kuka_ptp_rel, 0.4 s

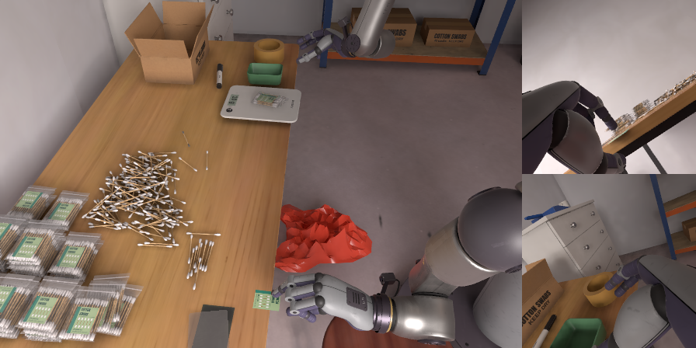R joints 39 77 83 10 -63 53, 552 -610 106, 87 -6 -48, -6 -100 1, 89, tips 16 -1 137, 27 104 138, 5 104 138, -11 30 88. L joints 18 112 76 -22 -101 -24, 581 177 3, 84 -4 -54, -54 3 -84, 14, tips 16 -26 137, 25 -76 138, 5 -37 99, -11 -30 88. Camera 593 578 695, 6 -73 -68, -100 -6 -1

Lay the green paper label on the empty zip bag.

R: GRIP(89.0)
L: PTP_REL {A1 -1.26, A2 0.39, A3 -4.79, A4 1.50, A5 4.06, A6 1.72}
L: GRIP(6.9)
L: SET_thumb({thumb_x 0.7, thumb_y -6.9, thumb_z 0.0})
L: SET_index({index_x -0.7, index_y 5.6, index_z -0.2})
